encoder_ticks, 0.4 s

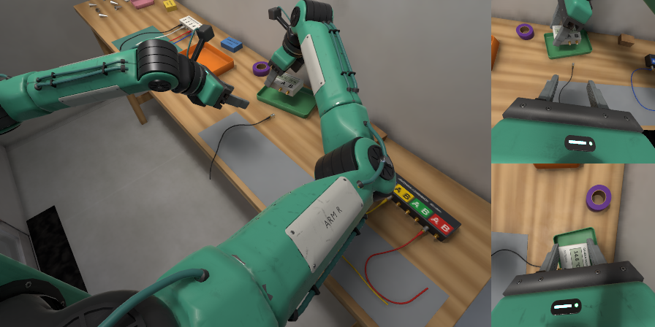R joints 63 35 -44 63 73 -84 136, 792 -326 848, 24 38 -89, 86 -52 1, 54. L joints 74 1 -78 87 46 -62 -143, 629 -241 909, 46 -55 -70, -76 -65 0, 58. Torso joints 546. Camera 115 -359 1339, 59 13 -80, 13 -99 -7
2763,2448,1553,2761,2883,1095,3596,54,2887,2064,1163,3044,2573,1343,425,58,546

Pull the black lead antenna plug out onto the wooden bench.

2764,2447,1552,2761,2883,1095,3596,45,2896,2077,1168,3072,2585,1320,433,58,546
